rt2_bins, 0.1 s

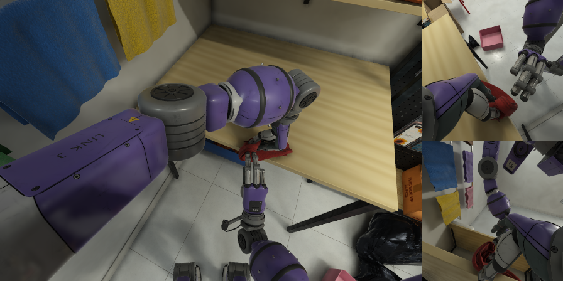R 377 -112 822, 100 -3 0, 0 0 100, 86, tips 15 -4 124, 24 97 125, 6 97 125, -10 40 66. L 439 -140 833, 20 60 -77, 36 69 63, 0, tips 15 -34 126, 22 -51 126, 3 -48 126, -13 -47 122. Base. Head 0 58. Camera 142 0 1333, 53 0 -85, 0 -100 0

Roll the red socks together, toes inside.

0 133 128 128 128 128 128 28 128 128 128 128 128 128 128 128 128 128 128 128 128 128 128 128 128 128 255 128 128 128 128 128 128 128 128 128 128 128 128 128 128 128 128 128
